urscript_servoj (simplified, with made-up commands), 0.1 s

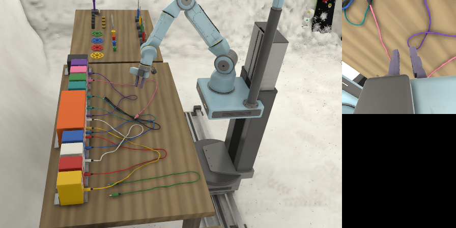R joints 31 38 39 118 -15 18 -51, 549 54 96, 24 34 -91, 82 -57 0, 21. Torso joints 539. Base. Camera 714 1607 1138, -17 -77 -62, -98 16 7
servoj([0.5401, 0.6702, 0.6859, 2.0619, -0.2576, 0.3193, -0.8986])
rq_move(180)
set_torso([0.539])
set_base([0.000, 0.000, 0.0000])

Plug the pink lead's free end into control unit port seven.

servoj([0.5466, 0.6715, 0.6893, 2.0617, -0.2578, 0.3208, -0.9025])
set_base([0.000, 0.053, -0.0016])
